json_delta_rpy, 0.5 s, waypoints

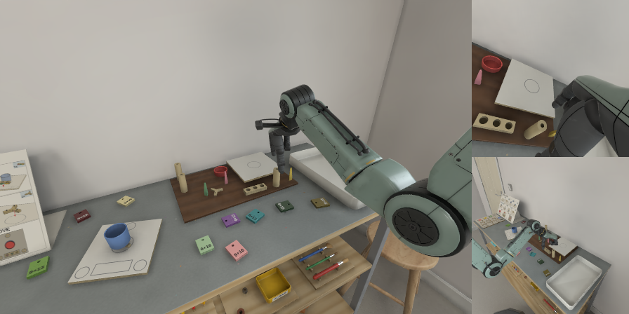R 616 -24 140, -1 -2 -100, 92 -39 0, 70, tips 19 -4 149, 19 117 150, 7 52 90, -13 48 80. Base. Camera 77 376 500, 81 -36 -46, -43 -90 -5

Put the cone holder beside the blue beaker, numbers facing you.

{"arm": {"position": {"x": 11.9, "y": 26.2, "z": -7.1}, "rotation": {"roll": -2.7, "pitch": 1.0, "yaw": -20.9}, "grip": 0.57, "thumb": {"thumb_x": 0.3, "thumb_y": 1.3, "thumb_z": 0.0}, "index": {"index_x": 0.3, "index_y": -1.3, "index_z": 0.0}, "middle": {"middle_x": 0.0, "middle_y": -0.4, "middle_z": 0.2}, "ring": {"ring_x": 0.0, "ring_y": 0.0, "ring_z": 0.1}}}
